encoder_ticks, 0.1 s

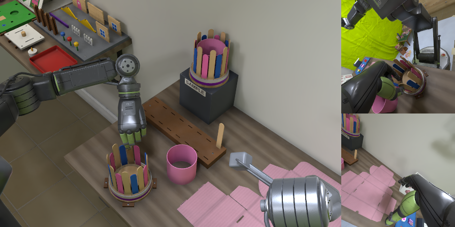R joints 91 66 -52 111 -101 98 -140, 453 -319 399, 0 0 -100, 100 0 0, 96, tips 15 -12 123, 21 106 124, 4 106 125, -13 107 122, -28 104 102. L joints 68 36 -64 70 109 -101 -97, 473 191 143, -2 -5 -100, 65 76 -6, 8, tips 15 -30 124, 15 -63 126, 7 -44 72, -10 -41 65, -21 -38 59. Torso joints 428. Base. Camera 72 -393 1015, 48 49 -73, 71 -70 0
3081,2803,1451,3315,894,3168,451,96,15,-12,123,21,106,124,4,106,125,-13,107,122,-28,104,102,2821,2463,1316,2841,3292,903,946,8,15,-30,124,15,-63,126,7,-44,72,-10,-41,65,-21,-38,59,428,0,0,2048

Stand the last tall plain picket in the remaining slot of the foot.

3082,2802,1451,3314,894,3168,450,96,15,-12,123,21,106,124,4,106,125,-13,107,122,-28,104,102,2855,2460,1316,2833,3312,912,1003,8,15,-31,124,15,-64,125,7,-44,73,-10,-41,65,-21,-40,60,427,0,0,2048
